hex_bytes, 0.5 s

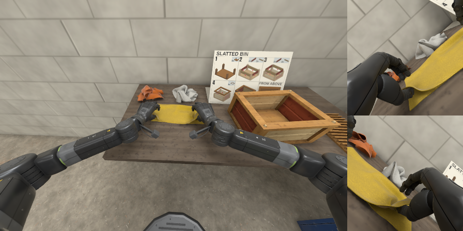R 116 432 452, -11 76 64, -22 -65 73, 25, tips 15 27 124, 24 67 125, 7 67 125, -10 41 63, -21 39 58. L -101 432 460, 16 76 63, -30 64 -71, 25, tips 15 -27 124, 24 -67 125, 6 -67 125, -10 -41 63, -21 -39 59. Base. Head 3 35. Camera 468, -1 70 71, 100 1 0

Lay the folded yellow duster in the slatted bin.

8027B47B2800800800BF28008008008008008008008008008017F18177FB7FF8147FB8467A8800800800BE980080080080080080080080080080180D815800800800800800800800800
